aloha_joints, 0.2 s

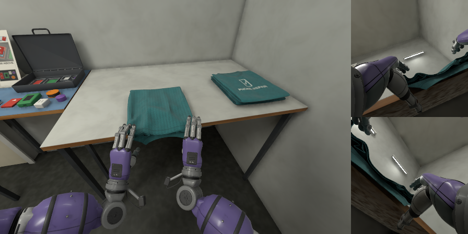R joints 50 16 -53 87 -108 -66 113, 581 -58 -2, 99 -14 -8, 8 1 100, 96, tips 15 -10 124, 21 104 124, 4 104 125, -13 105 122. L joints 76 47 -97 101 -88 -87 132, 537 147 -1, 99 -13 -8, -9 -2 -100, 96, tips 15 11 124, 21 -104 125, 4 -105 125, -13 -105 122. Torso joints 291. Base. Head 0 40. Camera 206 0 382, 77 0 -64, 0 -100 0
[1.318, 0.820, -1.689, 1.763, -1.533, -1.525, 2.300, 1.00, 0.015, 0.011, 0.124, 0.021, -0.104, 0.125, 0.004, -0.105, 0.125, -0.013, -0.105, 0.122, 0.870, 0.273, -0.922, 1.521, -1.886, -1.145, 1.969, 1.00, 0.015, -0.010, 0.124, 0.021, 0.104, 0.124, 0.004, 0.104, 0.125, -0.013, 0.105, 0.122, 0.291, 0.000, 0.000, 0.000, -0.001, 0.698]

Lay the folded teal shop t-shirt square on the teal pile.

[1.328, 0.808, -1.678, 1.736, -1.522, -1.508, 2.315, 1.00, 0.015, 0.010, 0.123, 0.021, -0.104, 0.124, 0.004, -0.105, 0.125, -0.013, -0.105, 0.122, 0.892, 0.265, -0.917, 1.491, -1.880, -1.137, 1.984, 1.00, 0.015, -0.010, 0.124, 0.021, 0.104, 0.124, 0.004, 0.104, 0.125, -0.013, 0.105, 0.122, 0.291, 0.000, 0.000, 0.000, -0.002, 0.698]
